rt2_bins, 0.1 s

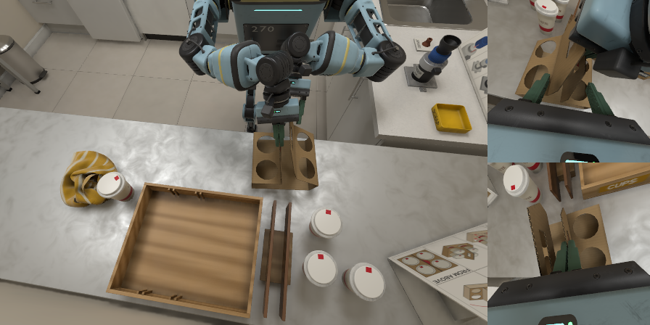R 672 8 150, 47 14 -87, 0 -99 -16, 1. L 588 29 147, 80 -6 -60, 0 -99 10, 70. Base. Camera 1021 -59 726, -43 -6 -90, -6 100 -4

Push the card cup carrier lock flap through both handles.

0 128 128 130 128 127 128 212 132 126 128 131 130 128 152 128 128 128
